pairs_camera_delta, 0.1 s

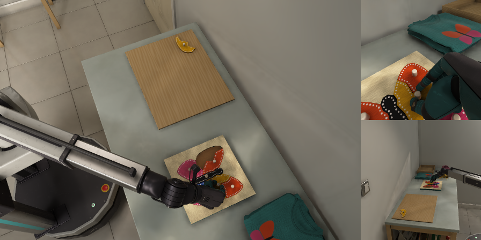R 139 239 1000, 30 -15 94, 83 53 -18, 0, tips 15 33 122, 16 63 122, 7 34 78, -8 30 71, -18 31 64. Camera 1037, -3 -45 -89

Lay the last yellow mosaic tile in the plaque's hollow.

position x=-1 y=-6 z=-8 rotation rx=+0.0 ry=-0.1 rz=-0.2 grip=+14 thumb thumb_x=+0 thumb_y=-8 thumb_z=+0 index index_x=-1 index_y=+8 index_z=+1 middle middle_x=+0 middle_y=+2 middle_z=+6 ring ring_x=-1 ring_y=+0 ring_z=+2 little little_x=+1 little_y=+1 little_z=+2
